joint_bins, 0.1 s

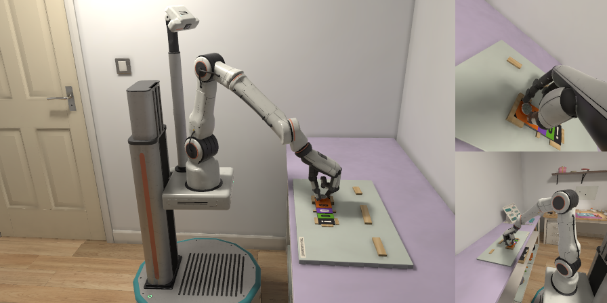R joints 35 5 118 32 35 -73, 552 -236 57, 1 0 -100, 100 -3 1, 4, tips 6 49 177, 36 85 178, 10 63 99, -14 59 88, -31 57 79. Torso joints 352. Base. Camera 324 -1571 770, -9 92 -37, 100 8 -3

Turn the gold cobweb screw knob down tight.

128 128 128 128 128 128 0 130 127 128 126 129 128 128 128 128 128 128 128 128 128 128 128 128 128 128
